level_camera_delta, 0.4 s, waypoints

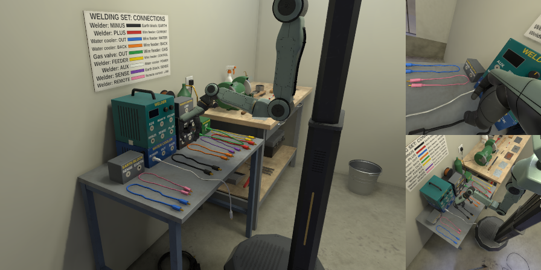R -68 519 1277, -1 99 -16, -98 -4 -18, 19, tips 20 29 149, 20 82 150, 8 52 90, -13 48 80. Base. Camera 1480, 0 37 93, 100 0 0

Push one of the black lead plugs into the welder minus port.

R534520491484458494499t500500500i500500500m500499500r500500500 B500500500
